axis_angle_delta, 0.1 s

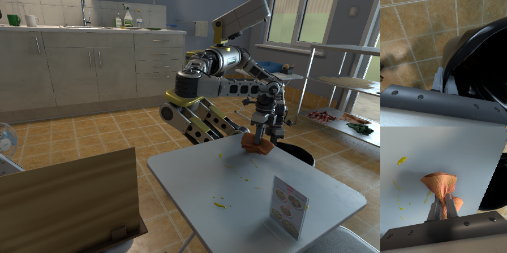R 375 -322 603, 0 0 -100, 13 99 0, 12. L 397 -28 429, 7 -10 -99, 57 -81 12, 6. Base. Camera 531 -1155 1012, -44 79 -41, 86 51 4

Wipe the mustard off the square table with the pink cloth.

right position: -0.3 -0.7 -2.8; rotation: -0.21 0.08 -0.98 0.7; gripper: 0.7
left position: 0.0 0.0 0.1; rotation: -0.76 -0.65 -0.03 0.7; gripper: 0.0
base: 0.0 0.0 0.0
